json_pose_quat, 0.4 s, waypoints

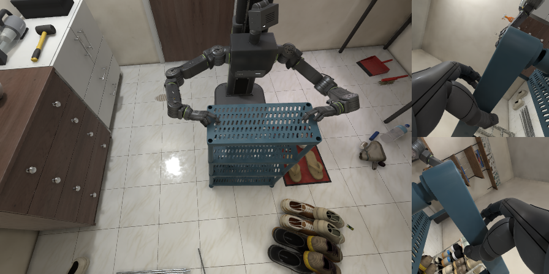R 583 -256 764, 42 63 -66, 0 72 69, 50, tips 15 12 104, 19 77 106, 5 73 105, -8 34 51, -18 33 46. L 586 208 777, 41 -58 -70, 0 77 -64, 57, tips 13 -5 104, 20 -78 105, 5 -73 105, -8 -35 52, -18 -34 47. Base. Camera 1096 -267 1559, -49 -2 -87, 0 100 -3
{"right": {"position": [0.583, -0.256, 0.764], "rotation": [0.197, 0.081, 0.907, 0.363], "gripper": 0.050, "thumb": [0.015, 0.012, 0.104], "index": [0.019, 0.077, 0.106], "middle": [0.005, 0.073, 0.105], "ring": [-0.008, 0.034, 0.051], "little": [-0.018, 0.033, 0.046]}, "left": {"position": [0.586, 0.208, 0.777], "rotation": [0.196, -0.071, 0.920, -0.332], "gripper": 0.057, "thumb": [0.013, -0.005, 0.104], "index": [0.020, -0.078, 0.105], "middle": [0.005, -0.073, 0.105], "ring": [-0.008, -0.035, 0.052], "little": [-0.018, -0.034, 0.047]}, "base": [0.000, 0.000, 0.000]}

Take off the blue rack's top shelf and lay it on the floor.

{"right": {"position": [0.557, -0.252, 0.806], "rotation": [0.195, 0.079, 0.913, 0.351], "gripper": 0.035, "thumb": [0.013, 0.036, 0.099], "index": [0.019, 0.064, 0.106], "middle": [0.005, 0.058, 0.102], "ring": [-0.008, 0.034, 0.049], "little": [-0.018, 0.033, 0.044]}, "left": {"position": [0.559, 0.211, 0.817], "rotation": [0.195, -0.070, 0.921, -0.330], "gripper": 0.040, "thumb": [0.013, -0.022, 0.103], "index": [0.019, -0.067, 0.106], "middle": [0.005, -0.066, 0.104], "ring": [-0.008, -0.036, 0.050], "little": [-0.018, -0.034, 0.045]}}
